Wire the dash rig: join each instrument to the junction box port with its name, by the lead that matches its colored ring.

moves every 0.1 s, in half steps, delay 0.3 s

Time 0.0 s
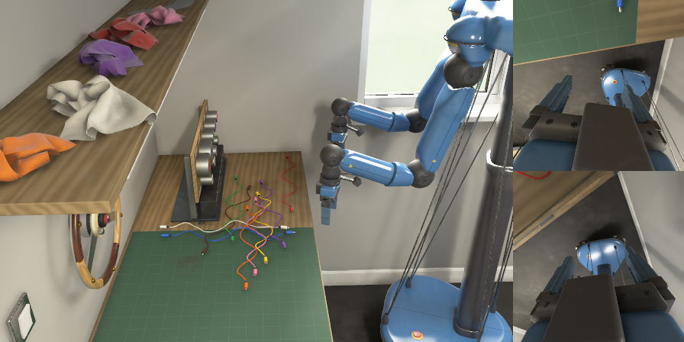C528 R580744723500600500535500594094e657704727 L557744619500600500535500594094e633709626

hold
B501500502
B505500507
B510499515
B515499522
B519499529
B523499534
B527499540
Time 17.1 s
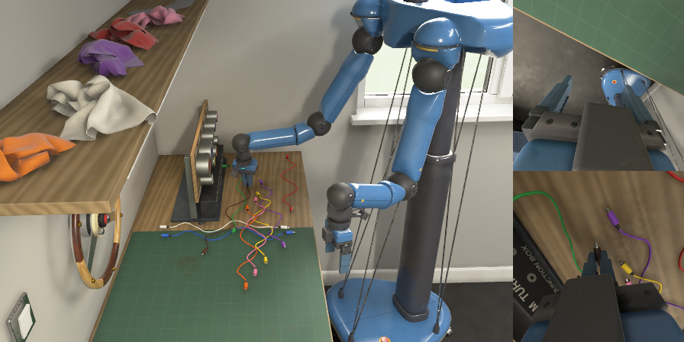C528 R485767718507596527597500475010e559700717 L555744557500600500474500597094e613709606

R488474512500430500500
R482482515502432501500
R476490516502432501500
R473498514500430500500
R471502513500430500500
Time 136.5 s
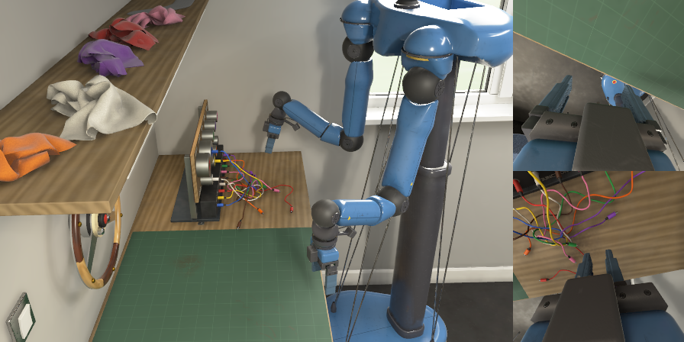C528 R508738737475597502508500600027e590711703 L542744534500600500475500597094e601709583

B491511500
hold
hold
hold
hold
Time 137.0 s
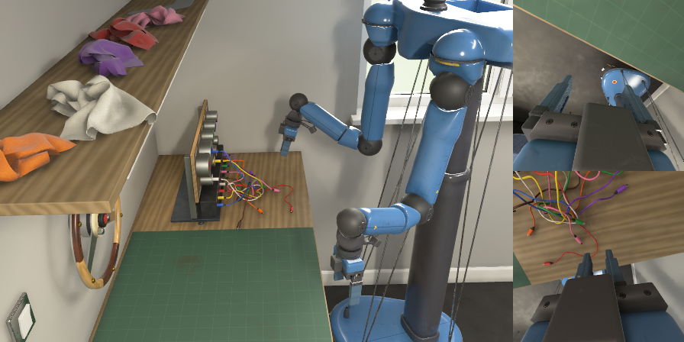C528 R523736726474596503508499600027e603711694 L557744523499600501475499597094e614709574

hold
hold
hold
hold
hold
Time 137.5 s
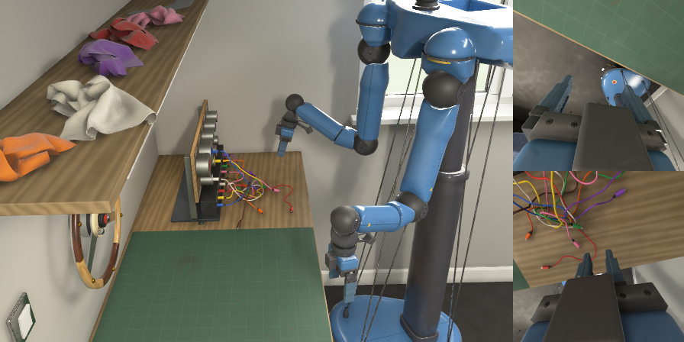C528 R520738729475597502508500600027e602711694 L554744526500600500475500597094e613709575

R497502503500502500500
R498502494500512500500
R499502488500524500500
R497504482500536500500
R495508481500548500500
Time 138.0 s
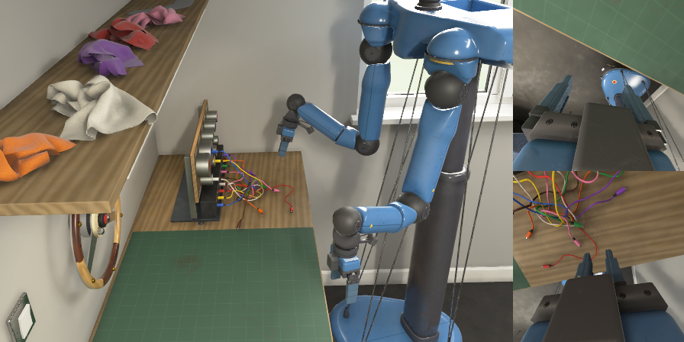C528 R521738728475597502508500600027e602711694 L554744525500600500475500597094e613709574

R490512480499560498500
R488512478499568498500
R490514478498570499500
R492514477498570501500
R492514479500570500500
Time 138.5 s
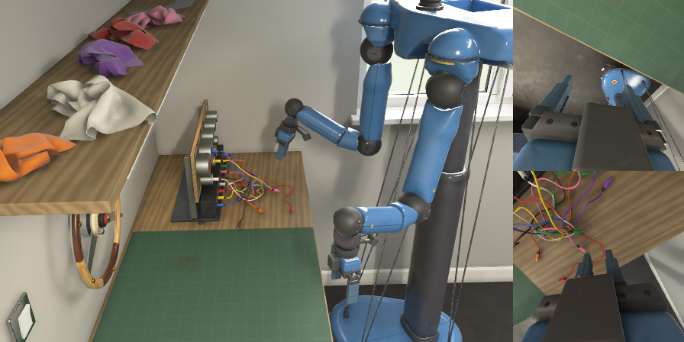C528 R519739723478597512546500589027e603711694 L555744525500600500475500597094e613709574

R490516480498570501500
R491518482498570501500
R491518484498570501500
R491520484499572502500
R492522486499570502500
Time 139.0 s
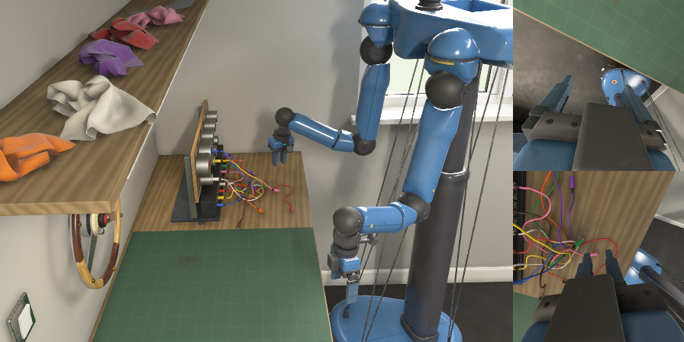C528 R517744717490597522592500540027e598711694 L554744525500600500475500597094e613709574

R494522487497570503500
R495522489497570505500
R495524491497570503500
R496526493497570503500
R495524495497570503500
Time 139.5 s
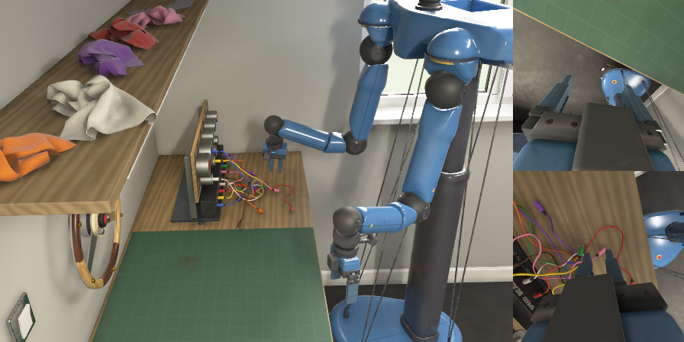C528 R514750713505597522596501473027e589710694 L554744525500600500475500597094e613709574

R497524495498570501500
R497524497498568501500
R497522497498564501500
R499520498498554499500
R499516498499542498500
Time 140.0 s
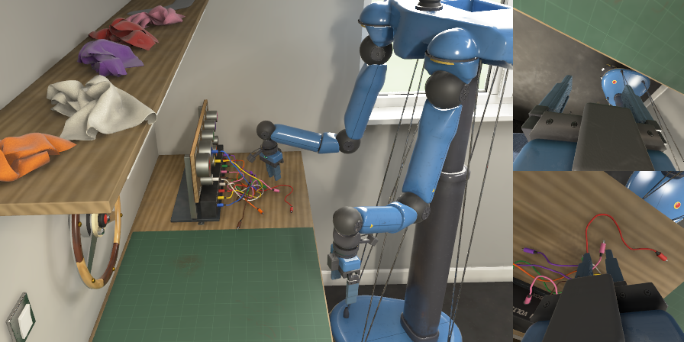C528 R513757711515598513558502419027e583709695 L554744525500600500475500597094e613709574

R499514498499526498500
R499514498499514498500
R499508498500506500500
hold
hold
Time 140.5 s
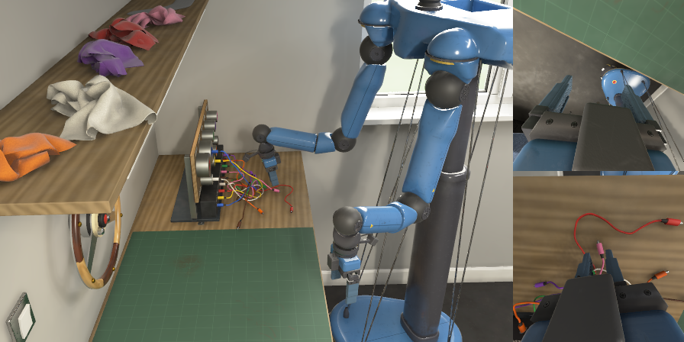C528 R513762710520598504517500401027e580708697 L554744525500600500475500597094e613709574

hold
hold
R502504499498490507492
R504510499497480513500
R506516498497480513500
R506520498498484509500
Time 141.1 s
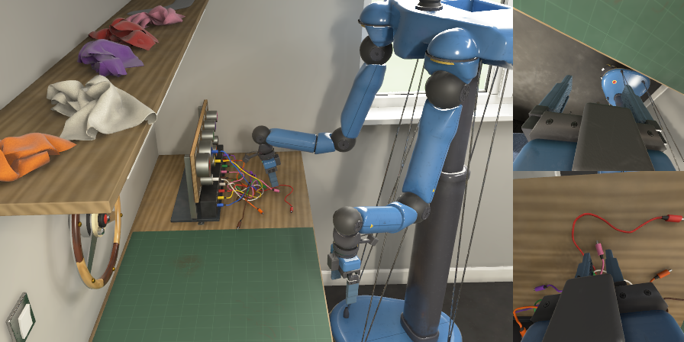C528 R512764710520598503515500401027e580708697 L554744525500600500475500597094e613709574

R504522499499490504500
R500524500
R500518500
R500508500
hold
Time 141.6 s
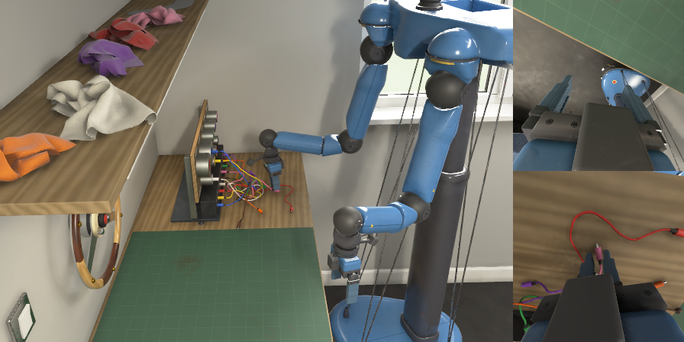C528 R514769710511599503529500404019e586710696 L555744525500600500475500597094e613709574

hold
hold
hold
hold
hold
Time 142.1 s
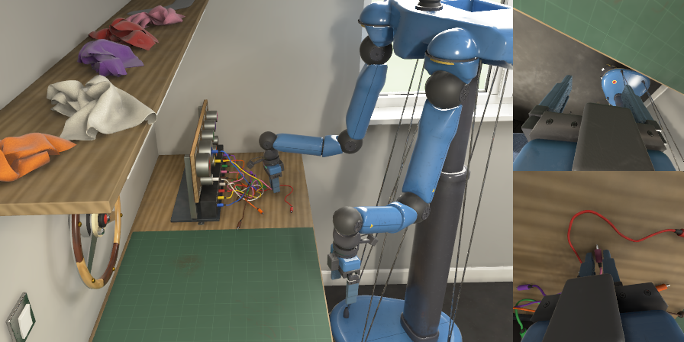C528 R514771710511599503529500404019e586710696 L554744525500600500475500597094e613709574

R502500499
hold
hold
hold
R500500500500500500481
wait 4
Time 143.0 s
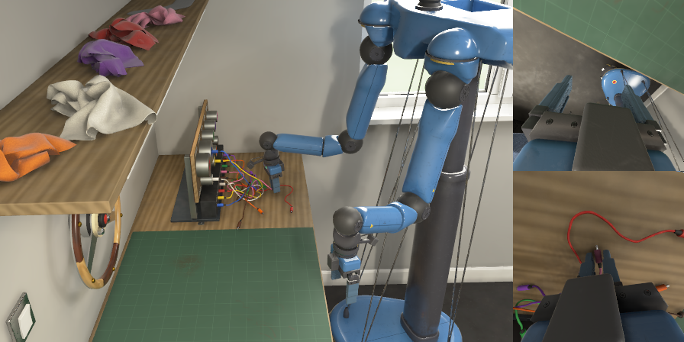C528 R514771710511599503529500404019e586710696 L554744525500600500475500597094e613709574

hold
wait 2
R499484504500498500500
R498470509501492498500
R497458511504484491500
R496452516505476486500
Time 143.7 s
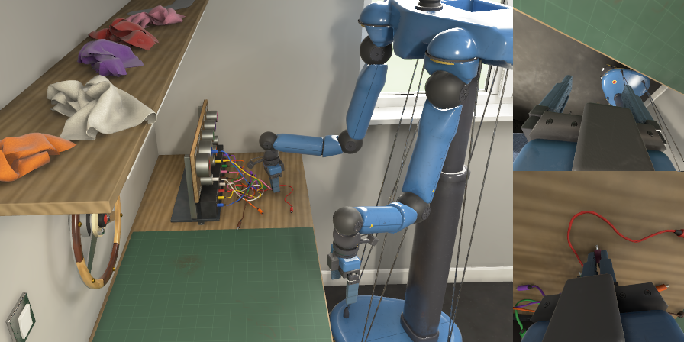C528 R514770710511599503529500404011e586710696 L554744525500600500475500597094e613709574

R491456527507472486500
R488466540508472483500
R487480551508472485500
R486492557508470485500
R485500560511470487500
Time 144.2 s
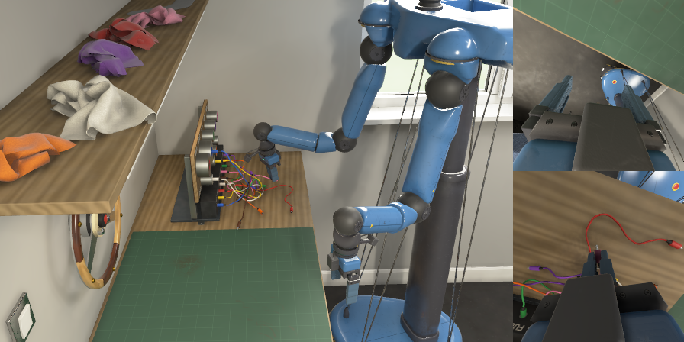C528 R512759715519598511548500412011e581709697 L554744525500600500475500597094e613709574

R484502558513470488500
R486508556513470488500
R485518554511470489500
R489534544514470490500
R492544533514472492500
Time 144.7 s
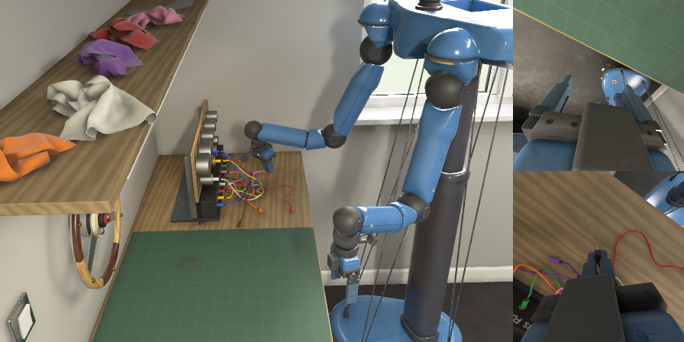C528 R508758731527592527571500429011e571705700 L554744525500600500475500597094e613709574

R494544522512476493500
R496540516509480495500
R498528509506488498500
R499518504
hold
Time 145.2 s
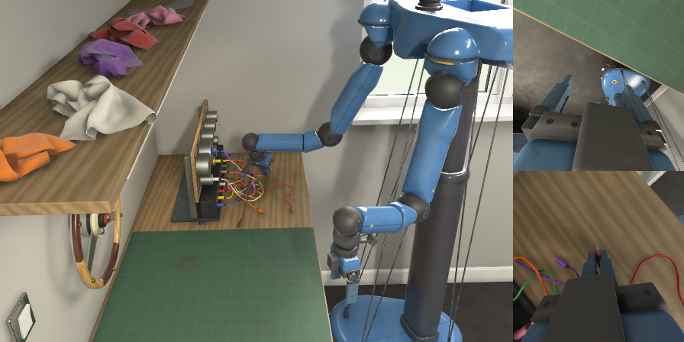C528 R505768741527585545586500449011e567704700 L554744525500600500475500597094e613709574

hold
hold
hold
R502500499500500500516
hold
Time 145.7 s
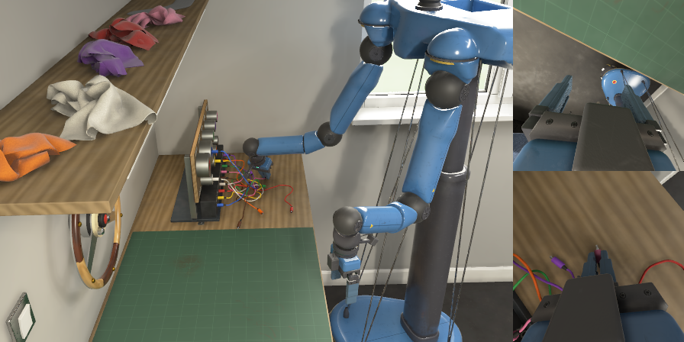C528 R505772742525585547588500453011e567703700 L554744525500600500475500597094e613709574

hold
hold
hold
hold
hold
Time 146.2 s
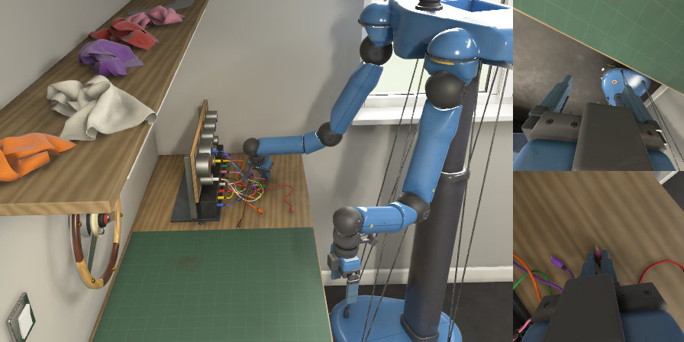C528 R505772742525585547588500453021e567704700 L554744525500600500475500597094e613709574

hold
R500480500
R502456499498502501500
R508436492493506504500
R514422482488512509500
R523420469489510520500
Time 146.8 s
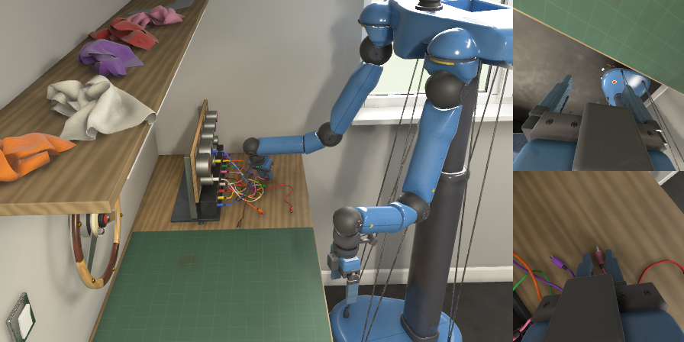C528 R505770742525585547588500453027e567704700 L554744525500600500475500597094e613709574

R531424461491506529500
R520436445487508530500
R494454425483514527500
R469494421479522516500
R449546433475526500500
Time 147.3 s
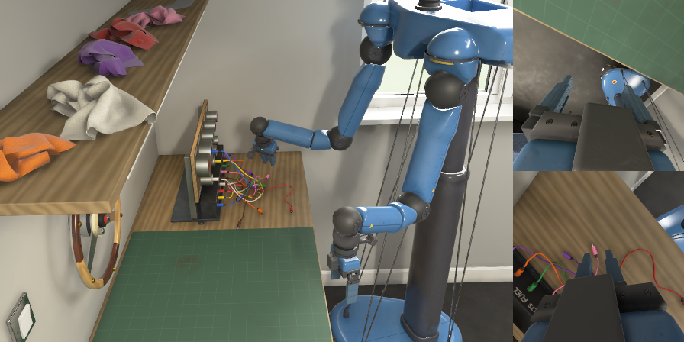C528 R510750736514592538584509446027e579708698 L554744525500600500475500597094e613709574

R452572453477524492500
R471570470483518492500
R490554484488512495500
R500534492494506500500
R503518495
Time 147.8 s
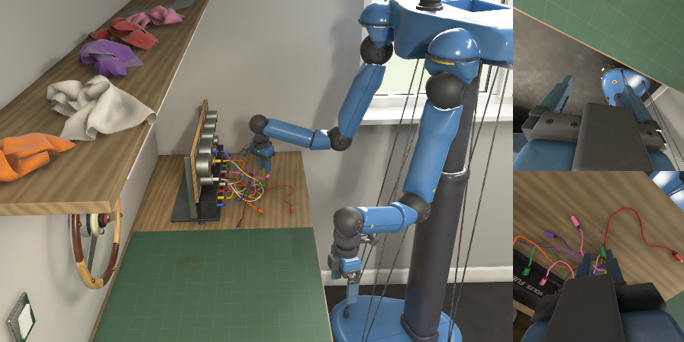C528 R502753718510598518571505430027e575707697 L554744525500600500475500597094e613709574

hold
hold
hold
hold
hold
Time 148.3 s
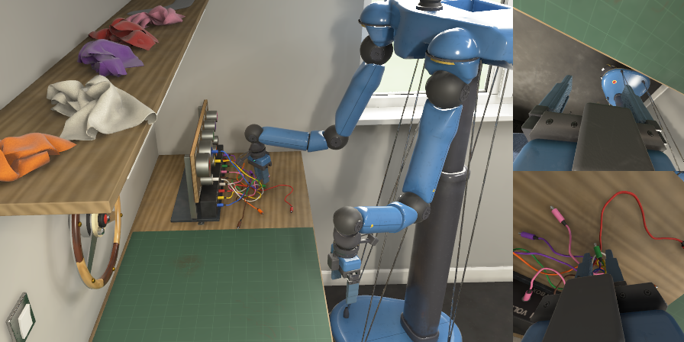C528 R501762715513598512567500426027e572706698 L555744525500600500475500597094e613709574

R502502501491492506492
R502504501485482514500
R503506503482476517500
R503508503481476515500
R501516504485480512500
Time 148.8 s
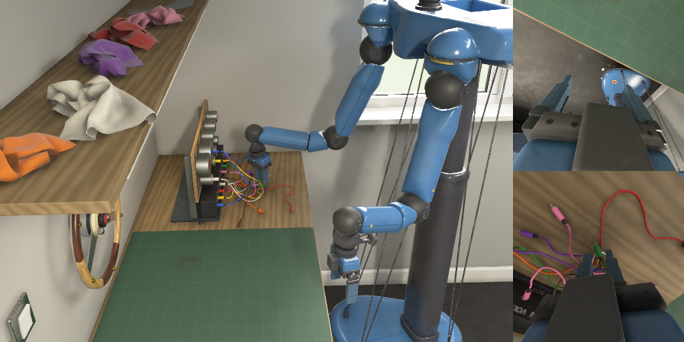C528 R501762715511599509569499427027e573706698 L554744525500600500475500597094e613709574

R501524504489486511500
R501528502
R500528500498498501500
R499520498
R500510500
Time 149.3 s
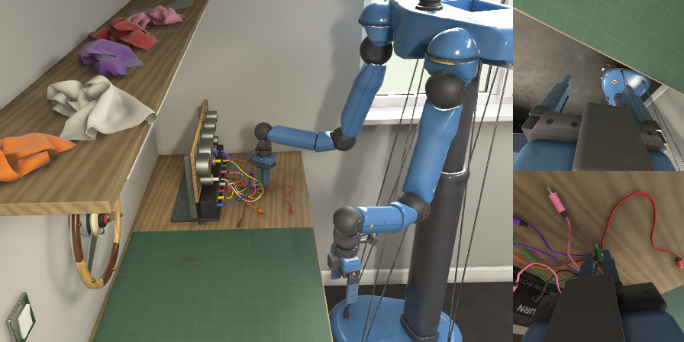C528 R501765716498600496581500441019e581708699 L555744525500600500475500597094e613709574

hold
hold
hold
hold
R500500500500500500481
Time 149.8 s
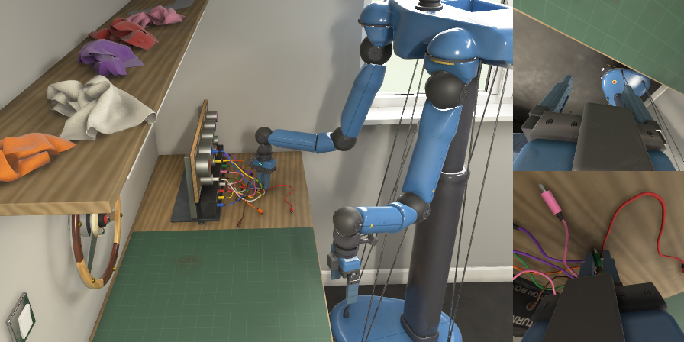C528 R501771716496600494582500443019e581708699 L554744525500600500475500597094e613709574

hold
hold
hold
hold
hold
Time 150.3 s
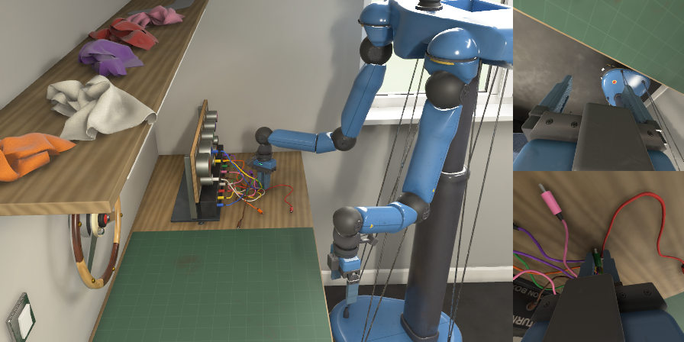C528 R501771716496600494582500443019e581708699 L554744525500600500475500597094e613709574

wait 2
R502480499502498499500
R502458499502492499500
R500442500503474497500
R500432500509456495500
R496424501514442496500
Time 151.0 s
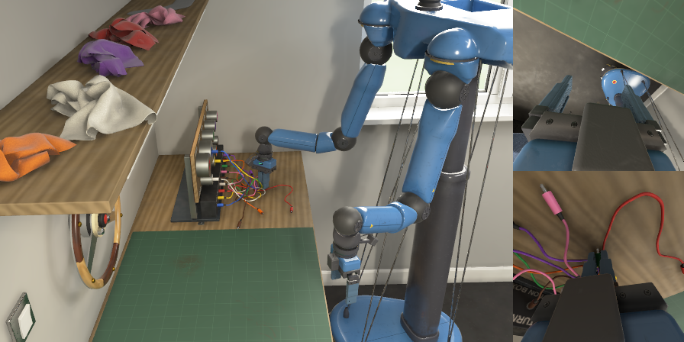C528 R501769716496600495582500443011e581708699 L554744525500600500475500597094e613709574

R492420502516434498500
R484422502517432502500
R479426506518432506500
R471426508518432506500
R466428511518434506500
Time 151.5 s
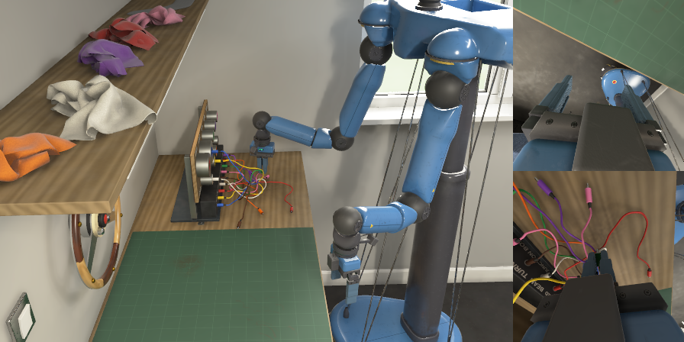C528 R500750716499600504599502484011e578708699 L554744525500600500475500597094e613709574

R460432513516432506500
R452436513516430506500
R450436515516432506500
R450434515514432507500
R446436514510430508500
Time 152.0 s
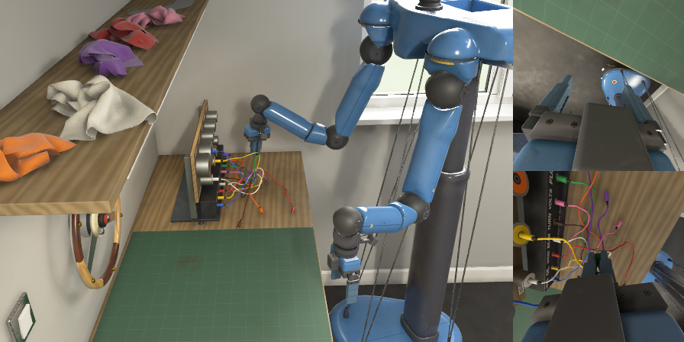C528 R492730719486598516587504548011e572706698 L554744525500600500475500597094e613709574

R442442516506430509500
R440460514505432509500
R435478511505438511500
R438500506503452510500
R445516502500470508500
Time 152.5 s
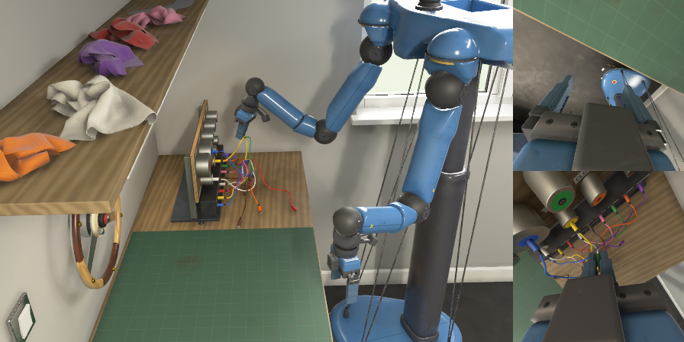C528 R477713723469594512538501592011e561700702 L554744525500600500475500597094e613709574

R459516501499486504500
R475506498501496502500
R489500499
hold
hold
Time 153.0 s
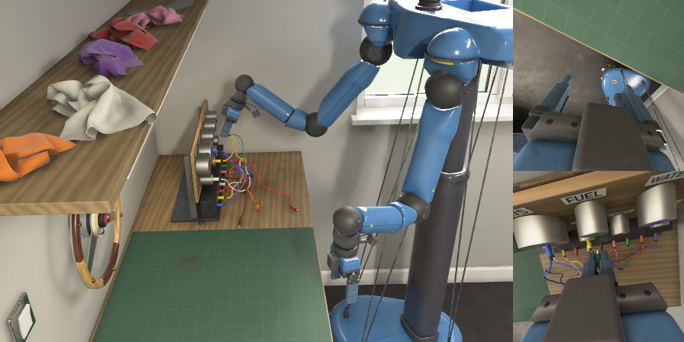C528 R461713725460592500501501600011e553695707 L554744525500600500475500597094e613709574

R492500500
R484500500
R481498499
R484500500
R492500500
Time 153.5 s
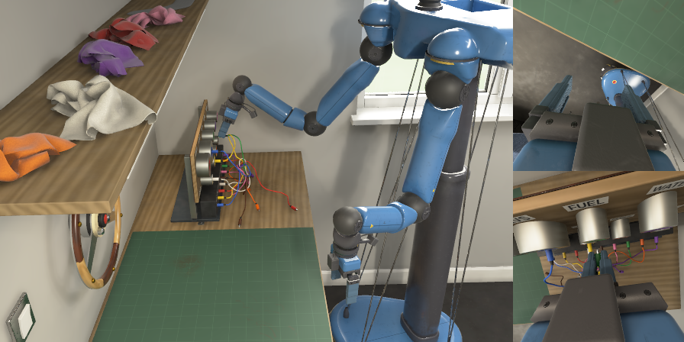C528 R459713724459591500501500600011e552694707 L554744525500600500475500597094e613709574

hold
hold
R498498501
hold
hold
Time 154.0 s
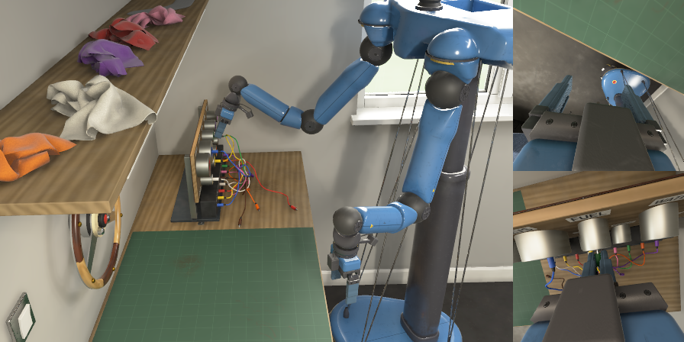C528 R456713724460592500501500600011e550693707 L554744525500600500475500597094e613709574

R494498500
R492498500
hold
hold
hold
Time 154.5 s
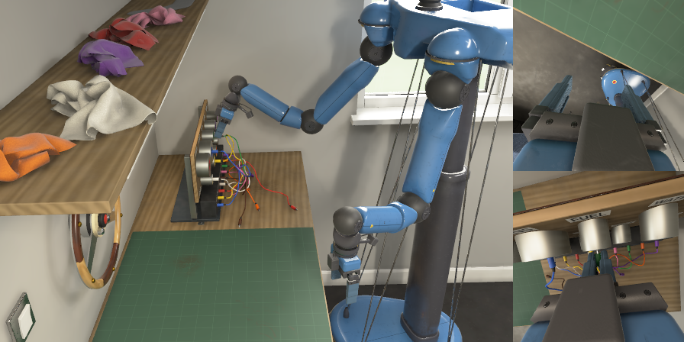C528 R455713724460592500501500600011e549692707 L555744525500600500475500597094e613709574

R498500501
R500500500
hold
hold
hold
R500500500500500500510
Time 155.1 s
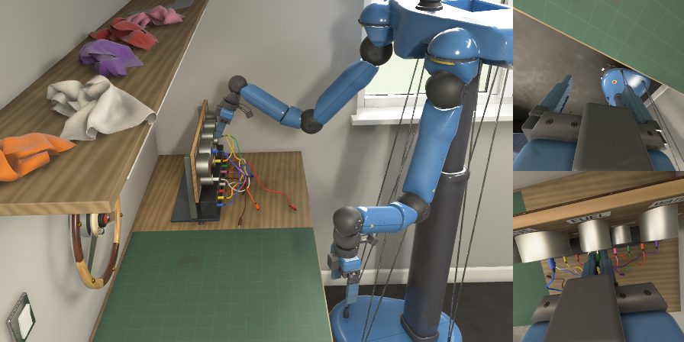C528 R455713724460591500501500600011e549692707 L554744525500600500475500597094e613709574

R500500500500500500508
hold
hold
hold
hold
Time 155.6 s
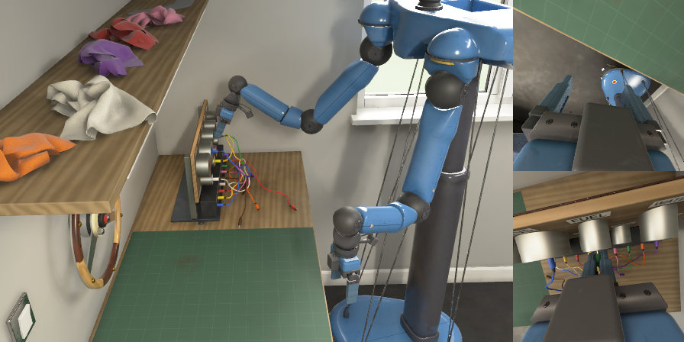C528 R455713724459591500501500600015e549693707 L554744525500600500475500597094e613709574

hold
hold
hold
hold
hold
